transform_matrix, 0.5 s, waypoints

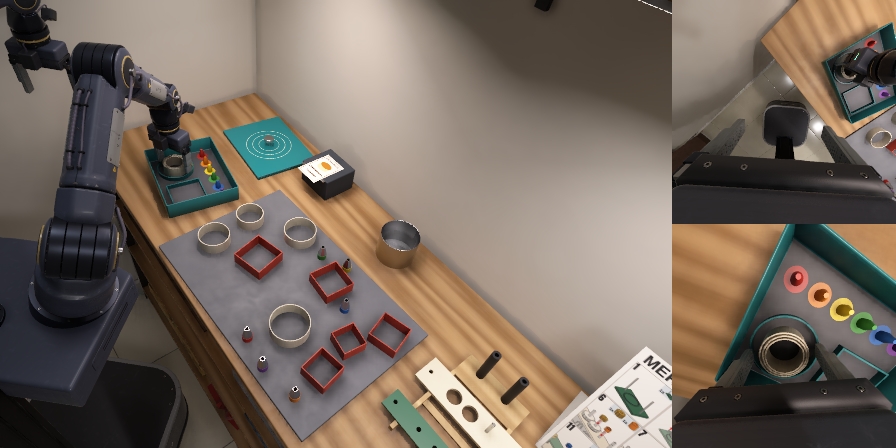R 577 -153 893, 0 0 -100, -34 -94 0, 88. L 472 58 1154, 0 0 -100, 0 -100 0, 110. Base. Camera -399 -638 1791, 68 -1 -73, 11 -99 12
right matrix: 0.942 -0.336 0.004 0.577 -0.336 -0.942 -0.004 -0.153 0.004 0.002 -1.000 0.893; gripper: 0.088
left matrix: 1.000 0.000 -0.002 0.472 0.000 -1.000 0.001 0.058 -0.002 -0.001 -1.000 1.154; gripper: 0.110
base: 0.000 0.000 0.000

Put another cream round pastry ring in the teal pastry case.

right matrix: 0.942 -0.336 0.004 0.575 -0.336 -0.942 -0.004 -0.157 0.005 0.002 -1.000 0.936
